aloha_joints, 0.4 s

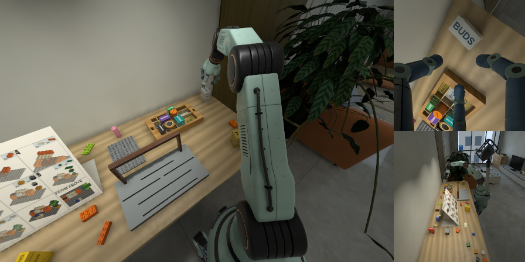R joints 33 35 61 17 59 142, 604 -326 1111, 37 -2 -93, -93 0 -37, 56, tips 0 -36 147, 31 18 147, -32 18 146. Torso joints 281. Base. Head -36 49. Camera 35 162 1529, 53 -39 -75, -59 -80 0
[0.569, 0.616, 1.060, 0.296, 1.033, 2.482, 0.39, 0.000, -0.036, 0.147, 0.031, 0.018, 0.147, -0.032, 0.018, 0.146, 0.281, 0.000, 0.000, 0.000, -0.636, 0.850]

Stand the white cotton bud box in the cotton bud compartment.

[0.570, 0.614, 1.064, 0.298, 1.032, 2.480, 0.40, 0.000, -0.036, 0.147, 0.031, 0.018, 0.147, -0.031, 0.018, 0.147, 0.281, 0.001, -0.055, 0.000, -0.635, 0.850]
